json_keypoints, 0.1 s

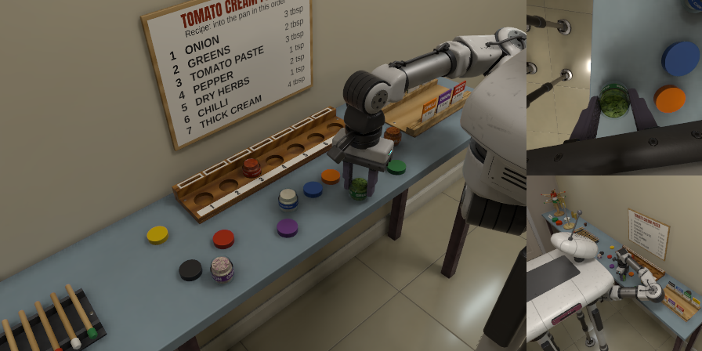R 490 62 748, 0 0 -100, 94 35 0, 40. Base. Camera 16 618 1379, 65 -43 -63, -61 -79 -8
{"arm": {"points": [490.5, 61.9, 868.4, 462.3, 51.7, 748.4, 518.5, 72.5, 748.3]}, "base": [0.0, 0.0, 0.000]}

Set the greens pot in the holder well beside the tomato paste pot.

{"arm": {"points": [490.6, 61.9, 873.4, 467.0, 53.4, 753.4, 513.8, 70.8, 753.3]}, "base": [0.0, 0.1, 0.000]}
